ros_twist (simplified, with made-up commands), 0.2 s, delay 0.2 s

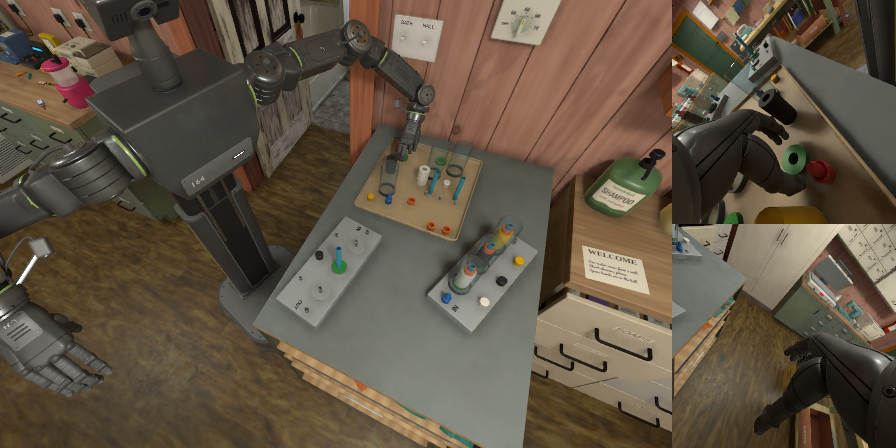R 323 -382 1174, 0 0 -100, 100 0 0, 81, tips 13 -10 103, 18 89 104, 3 90 105, -11 90 102, -24 88 86. L 289 584 890, 0 0 -100, -34 94 0, 52, tips 13 -7 104, 20 -70 105, 5 -71 105, -8 -34 56, -18 -33 50. Base. Camera 697 -198 1651, -41 41 -81, 75 67 -4

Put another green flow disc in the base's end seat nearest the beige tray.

right_twist: {linear: {x: 0.000, y: 0.000, z: 0.000}, angular: {x: 0.00, y: 0.00, z: 0.00}}
right_gripper: {position: 0.081}
right_thumb: {thumb_x: 0.000, thumb_y: 0.000, thumb_z: 0.000}
right_index: {index_x: 0.000, index_y: 0.000, index_z: 0.000}
right_middle: {middle_x: 0.000, middle_y: 0.000, middle_z: 0.000}
right_ring: {ring_x: 0.000, ring_y: 0.000, ring_z: 0.000}
right_little: {little_x: 0.000, little_y: 0.000, little_z: 0.000}
left_twist: {linear: {x: 0.000, y: -0.001, z: -0.004}, angular: {x: 0.00, y: 0.00, z: 0.00}}
left_gripper: {position: 0.038}
left_thumb: {thumb_x: 0.000, thumb_y: -0.010, thumb_z: 0.001}
left_index: {index_x: 0.000, index_y: 0.010, index_z: 0.000}
left_middle: {middle_x: 0.000, middle_y: 0.012, middle_z: 0.000}
left_ring: {ring_x: 0.000, ring_y: 0.000, ring_z: 0.000}
left_little: {little_x: 0.000, little_y: 0.000, little_z: 0.000}
cmd_vel: {linear: {x: 0.000, y: 0.000}, angular: {z: 0.00}}
